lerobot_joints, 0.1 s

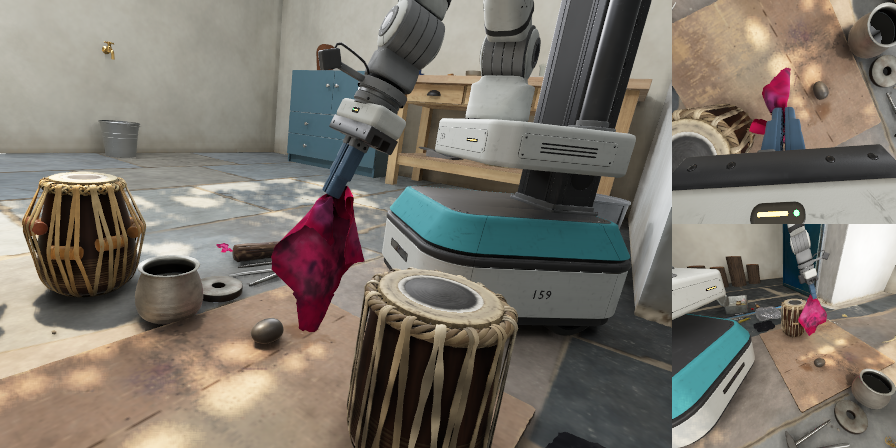R joints -46 49 105 -56 18 -100, 506 382 343, 37 2 -93, 30 -95 10, 2. Torso joints 59. Camera 587 908 433, -16 -95 -26, -98 14 10
{"j1.pos": -46.1, "j2.pos": 48.7, "j3.pos": 104.9, "j4.pos": -55.7, "j5.pos": 17.7, "j6.pos": -100.2, "grip.pos": 2, "t1.pos": 58.7}

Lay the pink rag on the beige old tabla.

{"j1.pos": -51.3, "j2.pos": 46.8, "j3.pos": 105.2, "j4.pos": -51.1, "j5.pos": 19.1, "j6.pos": -106.5, "grip.pos": 6, "t1.pos": 58.6}
